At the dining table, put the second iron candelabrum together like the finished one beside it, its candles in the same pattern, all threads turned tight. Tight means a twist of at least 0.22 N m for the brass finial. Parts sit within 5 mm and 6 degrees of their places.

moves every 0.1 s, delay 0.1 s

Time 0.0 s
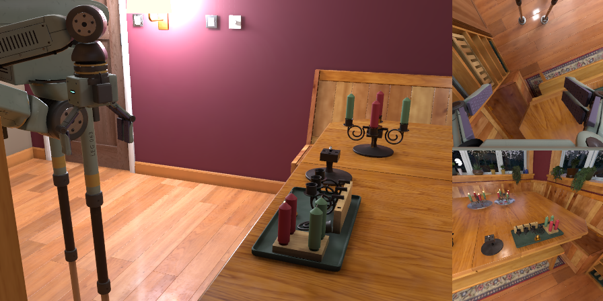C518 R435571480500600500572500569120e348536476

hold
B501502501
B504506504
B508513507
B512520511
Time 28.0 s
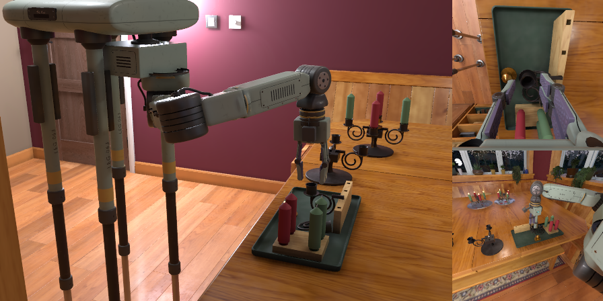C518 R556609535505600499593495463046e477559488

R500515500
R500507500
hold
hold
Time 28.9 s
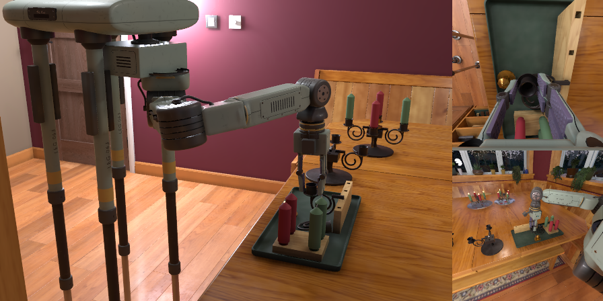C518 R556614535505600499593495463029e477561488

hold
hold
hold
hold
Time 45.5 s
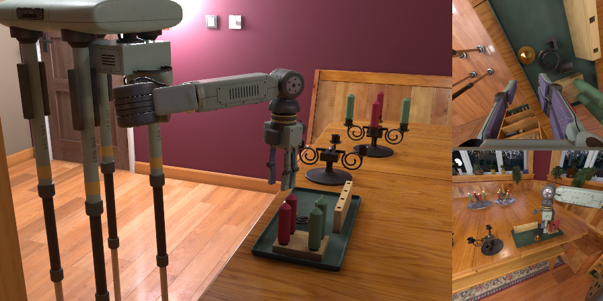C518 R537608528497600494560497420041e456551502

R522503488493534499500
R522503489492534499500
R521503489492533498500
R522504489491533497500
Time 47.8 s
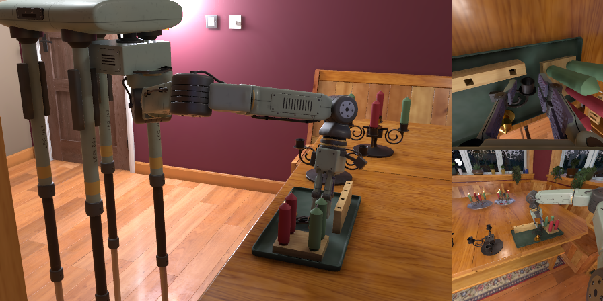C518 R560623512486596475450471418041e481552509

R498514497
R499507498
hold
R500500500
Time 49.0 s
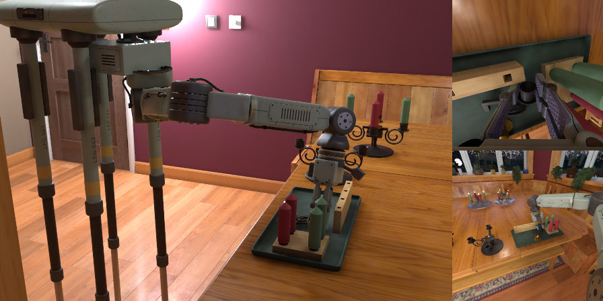C518 R559627511486596475450471418028e481554508

hold
hold
R500493500
R501485501500500499500
R501474506499500496500
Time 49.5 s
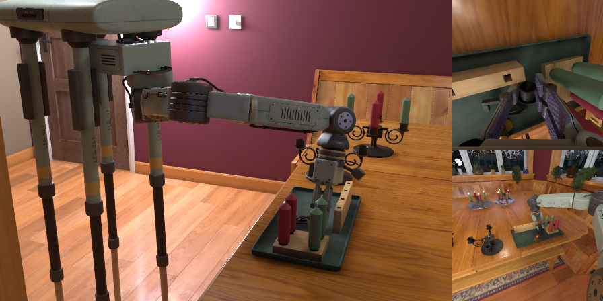C518 R559624511487596475450471418028e480552508

R502468513497499493500
R504469520495499488500
R505475524494498485500
R506480527494498483500
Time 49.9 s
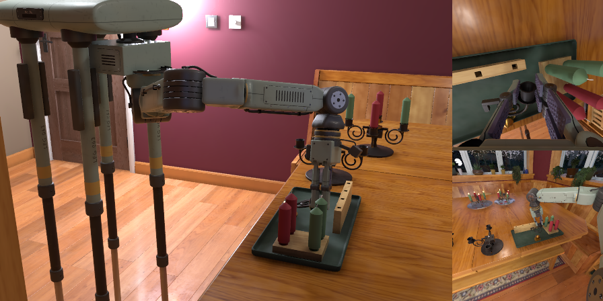C518 R561613517499595469448473419028e475544508

R506482530494497482500e487492498
R506484530494498482500e491505495
R506485531494498482500e496509496
R506487531494498482500e500504499
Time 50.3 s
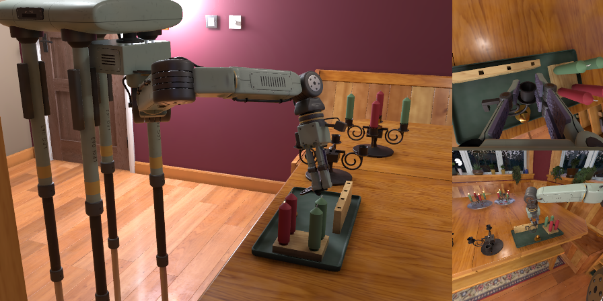C518 R563605531528587460444481419028e471544507

R506487532493497483500
R507487533493497482500
R507489533493498482500
R507490532493498483500
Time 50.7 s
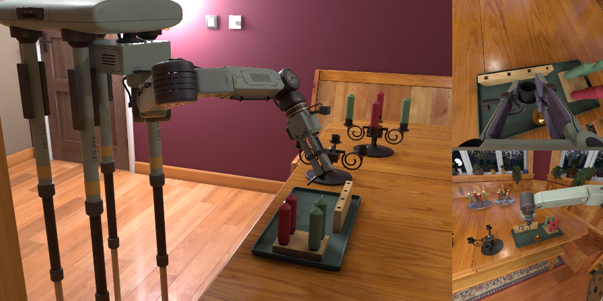C518 R566601543547575454443486419028e474542509

R506489533493497483500
R506489532494497483500
R506489533493497482500
R506489533493498482500
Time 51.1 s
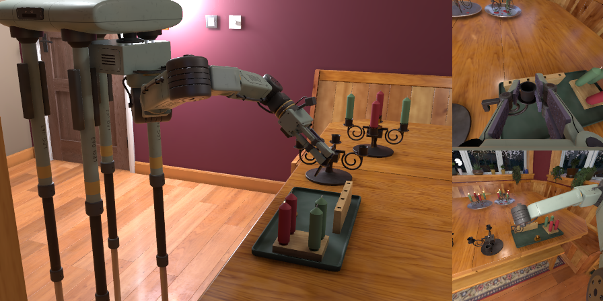C518 R569596557566556449443492418028e484541514

R506490534493498482500
R506491535493498483500e539495529
R506492536493498484500e541493535
R507495539495499488500e542499537
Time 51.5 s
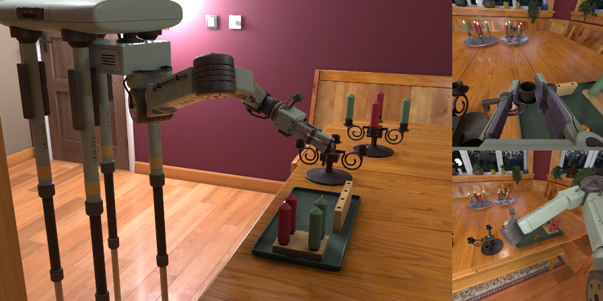C518 R571592573580529447445499417028e500539525

R507501540497499494500
R505510533499499498500
R503517522e522507524
R501517510e513500518
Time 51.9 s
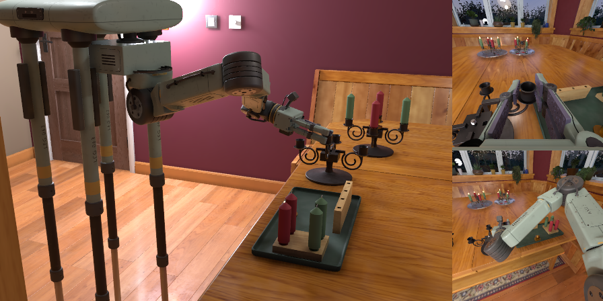C518 R574594586582523447446500416028e514543538

R500514503e507498513
R500508500e502498505
hold
hold
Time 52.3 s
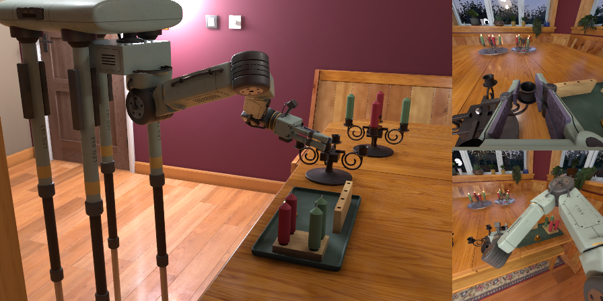C518 R574599587582523447446500416028e516542541

hold
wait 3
R500501499
R500503499
R499505499
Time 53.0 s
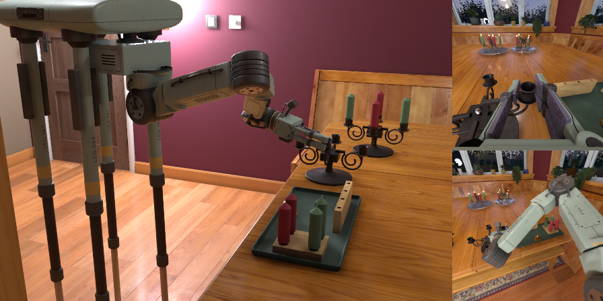C518 R574599587582523447446500416028e515542540

R499506499
R500506499e502501504
R500506500e502499504
R500506501e503499505
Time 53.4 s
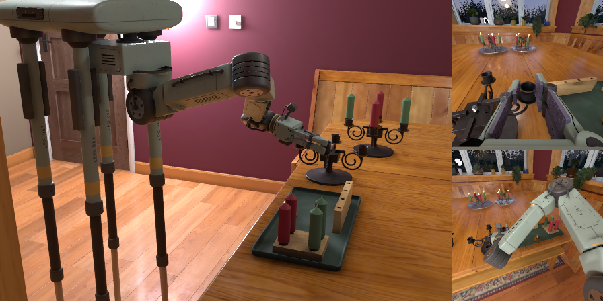C518 R574602587582523447446500416028e516543541

R500506500e503501506
R500505500e502499504
R500506500e502500504
R500506500e502500504
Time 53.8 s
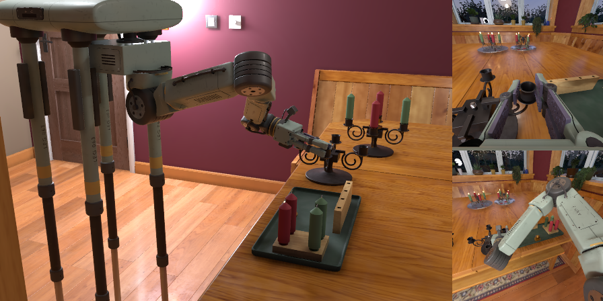C518 R574604587582523447446500416028e517543543

R500506500e502500504
R500504500e501500502
Re501500502
R500501500
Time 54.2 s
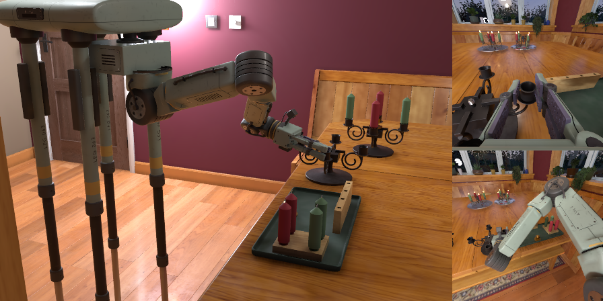C518 R574606587582523447446500416028e518543544

hold
hold
R500500500500500500518
hold
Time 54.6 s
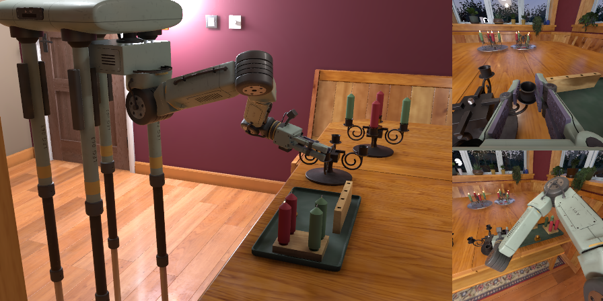C518 R574606587582523447446500416028e518543544

hold
hold
hold
hold
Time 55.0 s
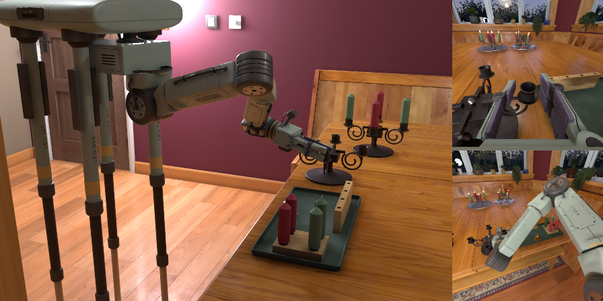C518 R574606587582523447446500416046e518543544

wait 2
R500497500
R500489500
R498482497
R495477492
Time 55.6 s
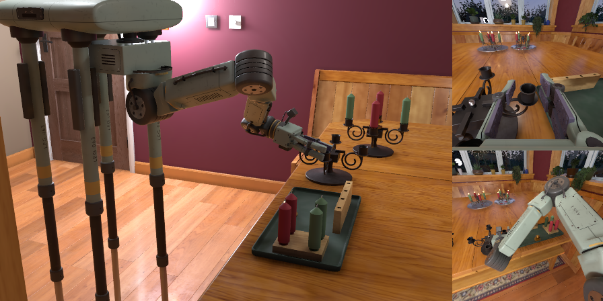C518 R574603586582523447446500416046e516540543

R492479486499500501500
R490488481496499505500
R489497480492497512500
R489502481488494520500e473493474
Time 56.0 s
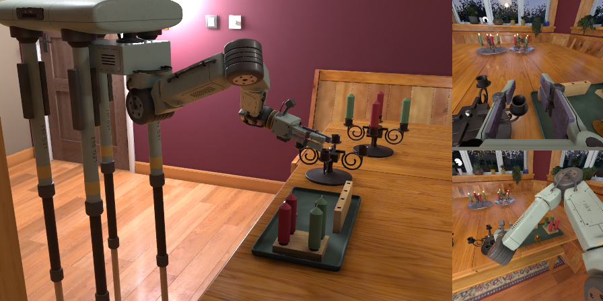C518 R570597579581527447448490415046e507532537

R490504484485491525500e472508466
R490506484484489527500e471516463
R491506484483487527497e471518465
R491505484484485527500e470515470
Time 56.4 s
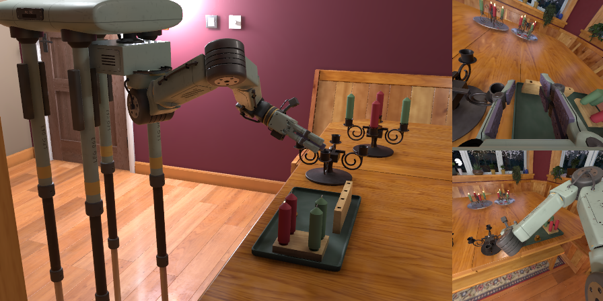C518 R565599573575545451471456415045e496537523

R491505484484483528500e470515472
R491505485485482526500e472519474
R491506485486481526500e473511480
R490506484487479526500e472504486
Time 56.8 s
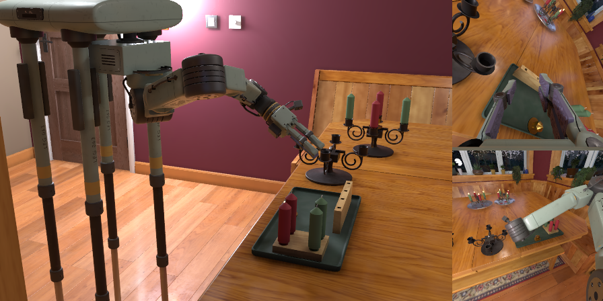C518 R562601567567560457508437423043e484543513

R491505485488479525500e475504487
R490506485489477524500e475503489
R491506485490476523500e475496492
R490505485491475523500e476492494
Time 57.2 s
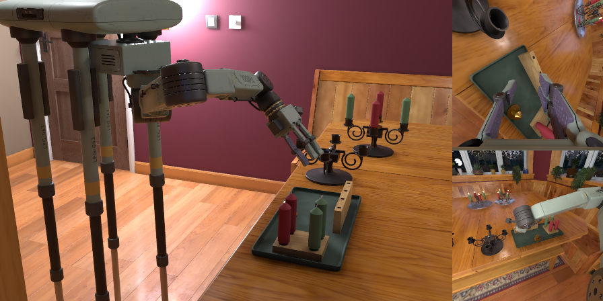C518 R558603561555576465552436443043e473543508

R490505484492473523500
R490505484493472522500
R490505484494472521500
R490505485496471520500
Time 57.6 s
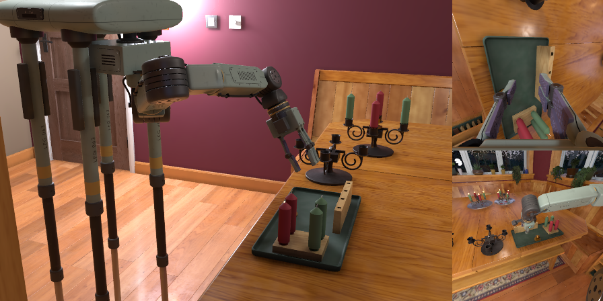C518 R554605554540588474586454476043e465541507

R490506485497470519500
R490506485498470518500
R490506485499469518500
R490505485501468517500
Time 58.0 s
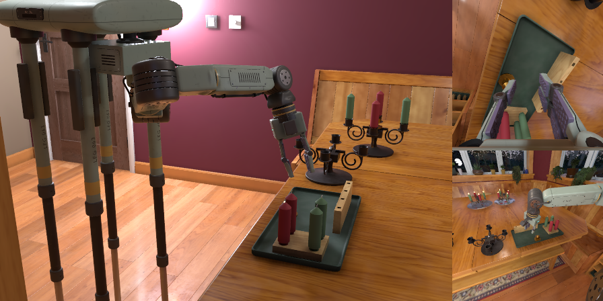C518 R549608547522597486596482522043e461543505

R491506485503468516500
R491507485504470514500
R491509485504472512500
R491510486503479508500
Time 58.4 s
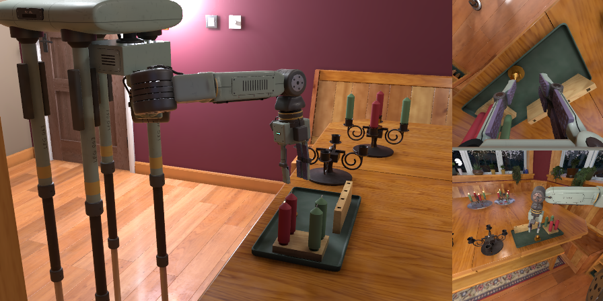C518 R546610542507600497582497557043e461549503

R491512487502486506500
R494513490501493503500
R497511495
R499506498
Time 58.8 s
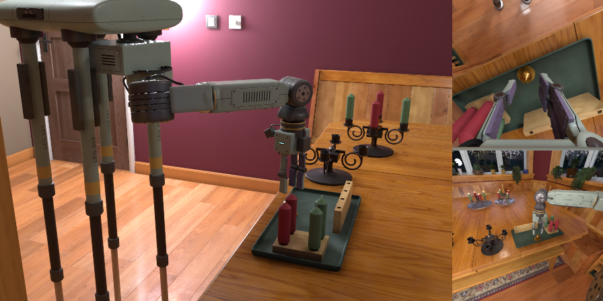C518 R543615537500600500571500571043e459553502

hold
hold
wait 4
R500506500
R500512500
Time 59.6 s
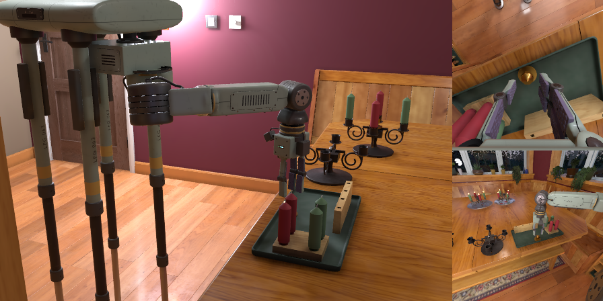C518 R542616537500600500571500570043e459553502

R500519500
R500521500
R500519500
R500512500
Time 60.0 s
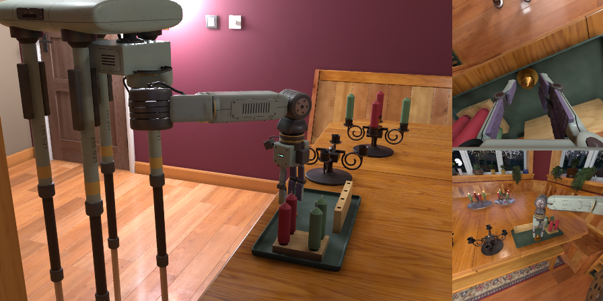C518 R542625537500600500571500570043e460557501

R500506500
R500502500
hold
R500500500500500500476
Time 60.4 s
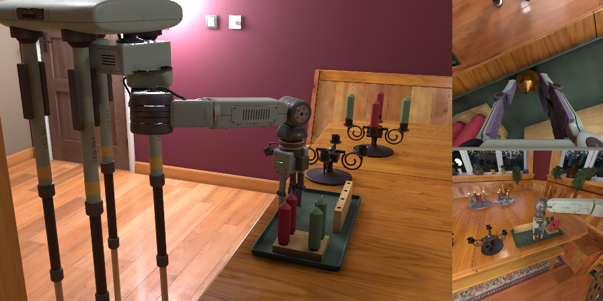C518 R542626537500600500571500570043e460558501

hold
hold
hold
hold
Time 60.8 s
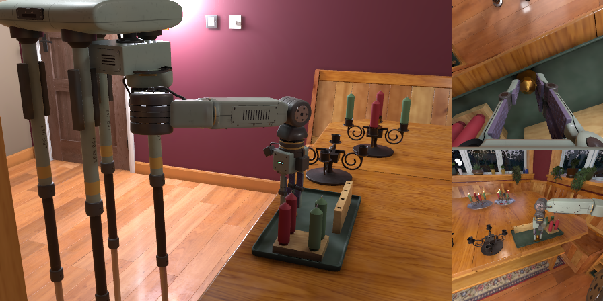C518 R542626537500600500571500570029e460558501

hold
hold
hold
hold
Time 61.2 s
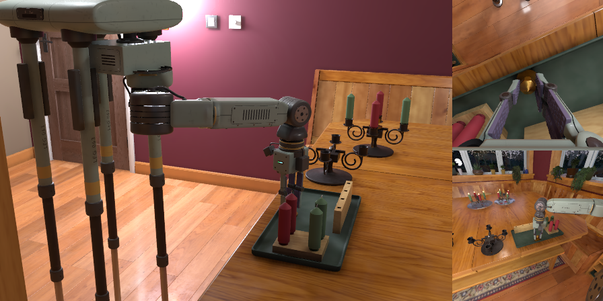C518 R542626537500600500571500570028e460558501

hold
R500494500
R500486501
R502473504500497500500
R505462508500493500500
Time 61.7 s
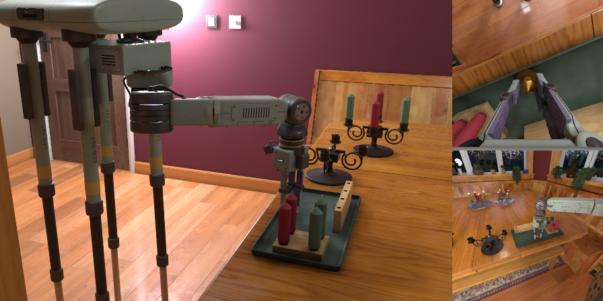C518 R543621537500600500570500571028e460555502

R509461515500487500500
R513465522500482500500
R517471528500480500500
R518476530500480500500
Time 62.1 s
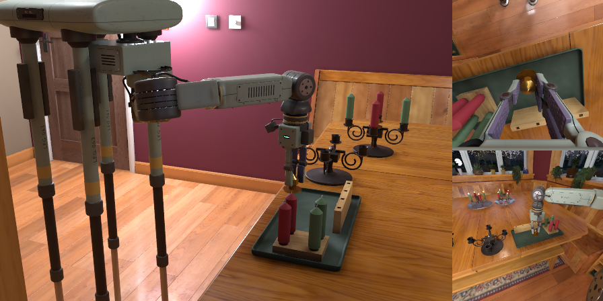C518 R547607544500600500555500584028e467549505

R519480533500480500500
R520483535500480500500
R521486535500480500500
R521488535500480500500
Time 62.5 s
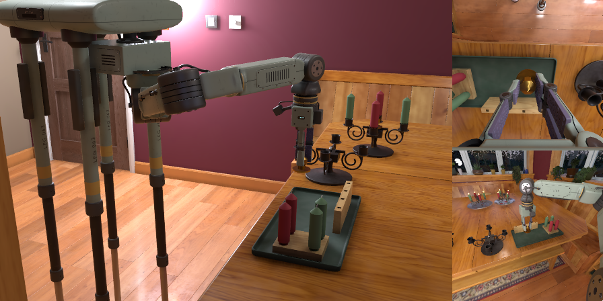C518 R555600558500600500528500596028e481547510

R521489536500480500500
R521490537500480499500
R521491537500480499500
R521492536501480500500
